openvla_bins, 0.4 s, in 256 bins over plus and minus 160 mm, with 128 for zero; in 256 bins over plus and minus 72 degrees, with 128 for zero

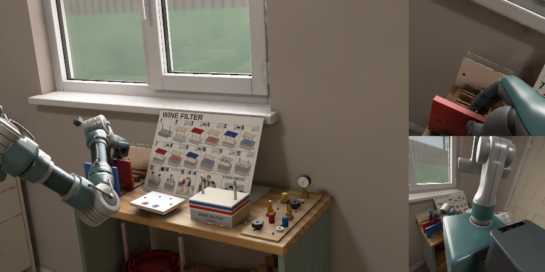R -328 90 1924, -10 84 53, 55 -40 74, 5, tips 15 37 124, 24 57 125, 6 57 125, -10 40 60, -21 39 55. Base. Camera 701, -7 -96 -27

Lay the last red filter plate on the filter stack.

127 112 123 128 128 128 0 128 128 128 128 128 128 128 128 128 128 129 127 128 129 127 128 128 128
